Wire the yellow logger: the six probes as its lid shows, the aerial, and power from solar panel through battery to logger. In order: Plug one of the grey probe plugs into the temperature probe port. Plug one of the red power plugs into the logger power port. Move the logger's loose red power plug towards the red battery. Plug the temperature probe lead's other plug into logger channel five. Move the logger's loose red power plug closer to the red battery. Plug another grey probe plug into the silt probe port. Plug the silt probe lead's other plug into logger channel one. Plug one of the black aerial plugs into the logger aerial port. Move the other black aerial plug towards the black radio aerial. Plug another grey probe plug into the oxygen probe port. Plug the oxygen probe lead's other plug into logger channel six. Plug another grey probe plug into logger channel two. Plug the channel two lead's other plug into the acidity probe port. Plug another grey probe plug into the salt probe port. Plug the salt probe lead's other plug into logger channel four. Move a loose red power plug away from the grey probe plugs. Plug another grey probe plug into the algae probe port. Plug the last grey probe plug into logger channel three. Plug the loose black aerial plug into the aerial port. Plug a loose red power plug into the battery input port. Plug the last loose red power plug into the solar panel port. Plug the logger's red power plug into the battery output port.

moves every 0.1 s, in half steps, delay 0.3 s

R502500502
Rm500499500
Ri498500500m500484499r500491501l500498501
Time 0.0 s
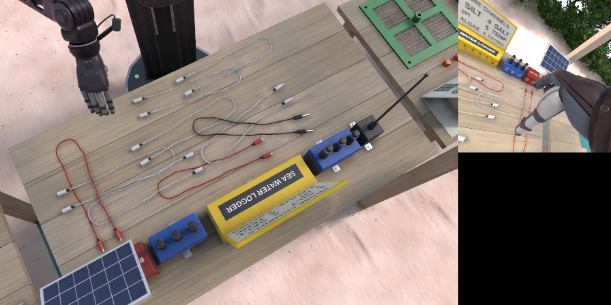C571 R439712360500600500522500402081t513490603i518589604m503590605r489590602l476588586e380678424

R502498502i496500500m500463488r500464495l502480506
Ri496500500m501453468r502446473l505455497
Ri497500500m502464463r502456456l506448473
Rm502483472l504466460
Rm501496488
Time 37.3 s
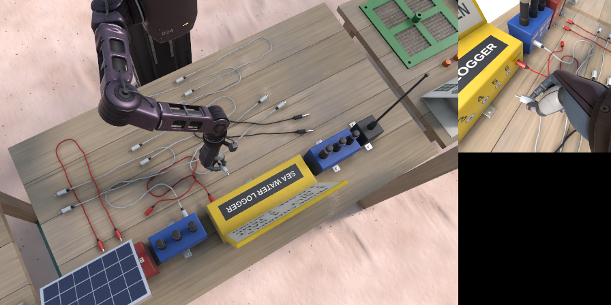C571 R511789336552585489423540451001t511530604i513550606m506538553r491536547l482535543e447713353

R507514491
R506508497t503512496
R502502500
hold
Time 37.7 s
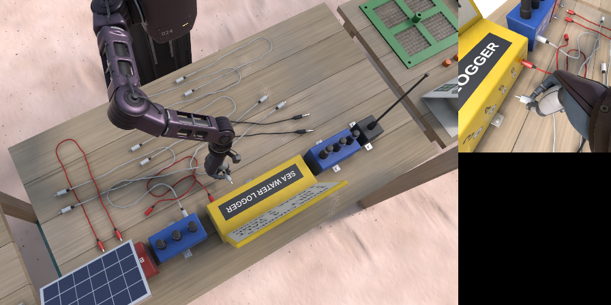C571 R514794331552584486421542456002t511530605i513551606m506538553r491536547l482535543e451718353

hold
hold
R505500491500508500500
R510500483500514500500
R512500483
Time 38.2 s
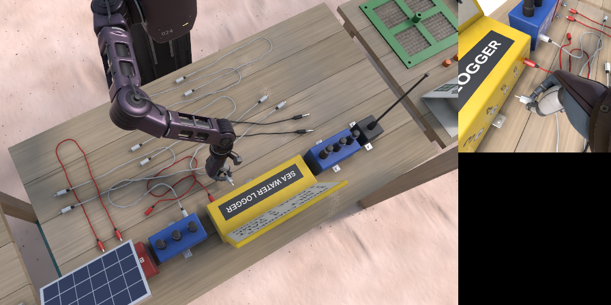C571 R515795330553584486421542456002t512529605i513551606m506538553r491536547l482535543e452719354

R511500489
R509498491
R507498491
R507498493
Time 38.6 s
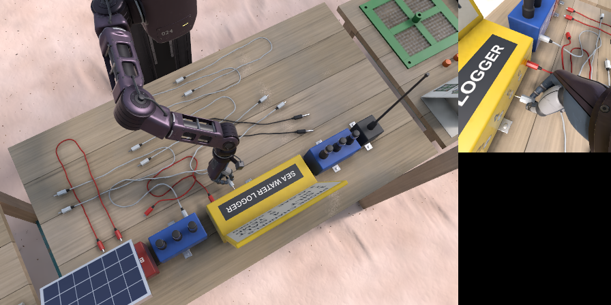C571 R517796327552584483418542461002t512529605i513551606m506538553r491536547l482535543e454721354

R508498497
R506498499
Rt504515495i503485495
Rt504517494i503483493
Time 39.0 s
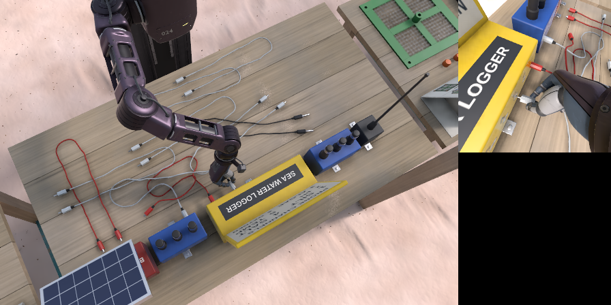C571 R518796325551584483418542461002t511530605i513551606m506538553r491536547l482535543e455722354

Rt504519493i503480492
Rt505521491i504478490
R506498499t506531484i506469483
R510498495t507536478i508464477
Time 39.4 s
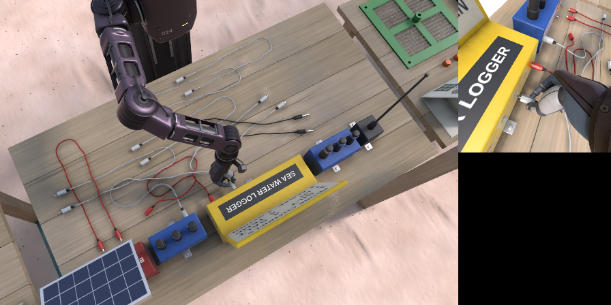C571 R518796325551584483418542461002t511530604i513551606m506538553r491536547l482535543e456722355

R513498491t508536478
R519498486i508463476
R520498484t508535479
R520498484
